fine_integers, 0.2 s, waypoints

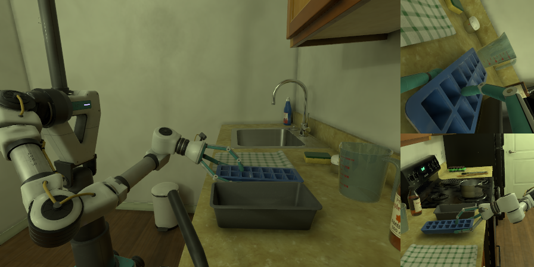R 698 51 62, 92 15 -36, 32 -83 47, 66, tips 0 -52 201, -6 -2 192, -51 32 201. Base. Camera 781 -602 337, -32 92 -22, 95 32 -5
69756,5114,6156,22915,8198,16451,6617,0,-5225,20083,-585,-181,19178,-5076,3216,20069,0,0,0

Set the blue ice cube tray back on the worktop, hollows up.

69676,5246,4241,22889,8261,16473,5139,0,-3216,19915,-1826,-1130,18405,-2899,1679,19961,0,-3,0
